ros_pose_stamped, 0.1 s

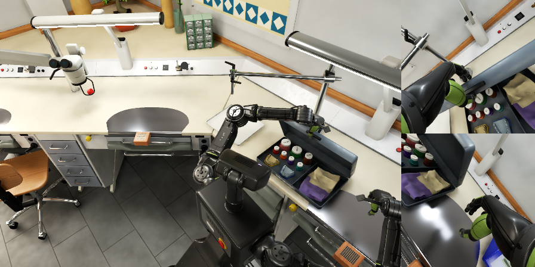R 544 -275 166, 6 4 -100, 86 50 7, 46, tips 15 16 125, 24 77 125, 7 77 126, -10 40 67, -21 39 59. L 596 98 273, 11 1 -99, -99 -12 -11, 39, tips 15 -22 124, 23 -75 125, 6 -76 125, -10 -40 64, -21 -39 57. Base. Camera -316 -392 1235, 35 61 -71, 83 -55 -6
right_pose: {position: {x: 0.5442, y: -0.2755, z: 0.1662}, orientation: {x: 0.498, y: 0.866, z: 0.033, w: 0.018}}
right_gripper: {position: 0.0456}
right_thumb: {thumb_x: 0.0149, thumb_y: 0.0165, thumb_z: 0.1246}
right_index: {index_x: 0.0239, index_y: 0.0772, index_z: 0.1253}
right_middle: {middle_x: 0.0065, middle_y: 0.0771, middle_z: 0.1256}
right_ring: {ring_x: -0.0099, ring_y: 0.0401, ring_z: 0.0665}
right_little: {little_x: -0.0213, little_y: 0.0390, little_z: 0.0594}
left_pose: {position: {x: 0.5958, y: 0.0981, z: 0.2732}, orientation: {x: -0.747, y: 0.662, z: -0.039, w: 0.040}}
left_gripper: {position: 0.0385}
left_thumb: {thumb_x: 0.0155, thumb_y: -0.0218, thumb_z: 0.1237}
left_index: {index_x: 0.0235, index_y: -0.0752, index_z: 0.1248}
left_middle: {middle_x: 0.0062, middle_y: -0.0755, middle_z: 0.1249}
left_ring: {ring_x: -0.0096, ring_y: -0.0398, ring_z: 0.0639}
left_little: {little_x: -0.0212, little_y: -0.0392, little_z: 0.0574}
base: {forward: 0.0000, left: 0.0000, turn_left: 0.000}

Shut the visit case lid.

right_gripper: {position: 0.0460}
right_thumb: {thumb_x: 0.0150, thumb_y: 0.0162, thumb_z: 0.1246}
right_index: {index_x: 0.0238, index_y: 0.0771, index_z: 0.1253}
right_middle: {middle_x: 0.0065, middle_y: 0.0767, middle_z: 0.1256}
right_ring: {ring_x: -0.0098, ring_y: 0.0402, ring_z: 0.0663}
right_little: {little_x: -0.0211, little_y: 0.0390, little_z: 0.0591}
left_pose: {position: {x: 0.5908, y: 0.0971, z: 0.2722}, orientation: {x: -0.747, y: 0.662, z: -0.040, w: 0.040}}
left_gripper: {position: 0.0449}
left_thumb: {thumb_x: 0.0154, thumb_y: -0.0167, thumb_z: 0.1242}
left_index: {index_x: 0.0235, index_y: -0.0764, index_z: 0.1250}
left_middle: {middle_x: 0.0064, middle_y: -0.0769, middle_z: 0.1252}
left_ring: {ring_x: -0.0097, ring_y: -0.0399, ring_z: 0.0659}
left_little: {little_x: -0.0212, little_y: -0.0393, little_z: 0.0589}
base: {forward: 0.0000, left: 0.0001, turn_left: 0.000}
